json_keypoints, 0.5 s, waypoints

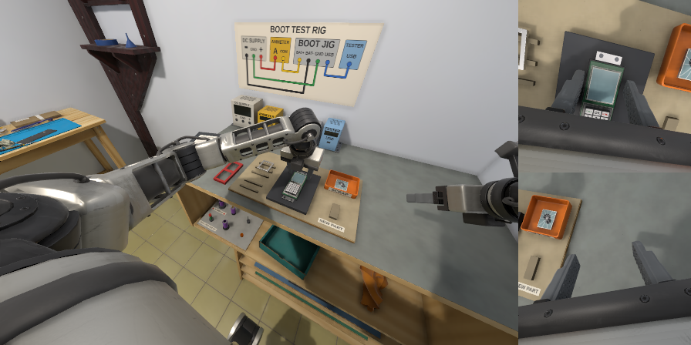R 546 -162 121, 57 31 -76, 47 -88 0, 70. L 547 153 58, 32 2 -95, 6 -100 0, 53. Base. Camera 112 44 436, 64 39 -66, 52 -85 0
{"right": {"points": [477.3, -198.7, 212.2, 524.8, -122.2, 121.0, 567.4, -201.8, 121.1]}, "left": {"points": [508.5, 150.0, 171.4, 549.3, 116.3, 57.8, 544.9, 188.8, 57.9]}, "base": [0.0, 0.0, 0.000]}

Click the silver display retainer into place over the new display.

{"left": {"points": [514.1, 226.9, 186.1, 556.6, 188.2, 73.3, 552.3, 268.4, 72.8]}, "base": [-0.1, 0.0, 0.000]}
